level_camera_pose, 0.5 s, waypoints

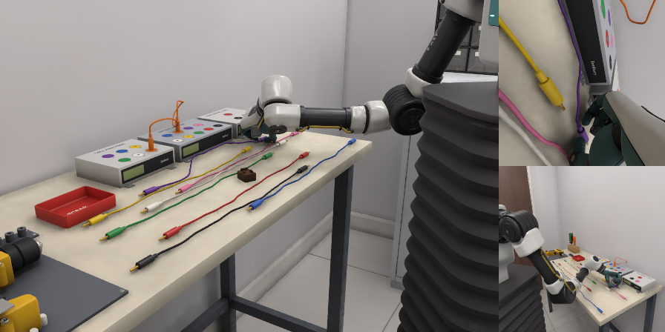R 35 389 1314, 34 78 52, -84 0 55, 9, tips 17 30 106, 18 65 107, 6 43 74, -10 40 67, -21 39 59. Base. Camera 390, 0 33 94, 100 1 0
R509597578534578552416500555009t500500500i500500500m500500500r500500500l500500500 B500500500

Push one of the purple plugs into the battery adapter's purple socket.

R509597579534578552416500555003t500504501i500496501r500500499l500501500
